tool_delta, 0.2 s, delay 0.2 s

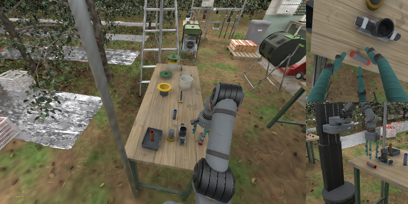R 326 766 533, 0 100 0, -79 0 62, 74. Base. Camera 848, 0 65 76, 100 0 0

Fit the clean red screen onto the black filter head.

R484500500499500610500 B500500500
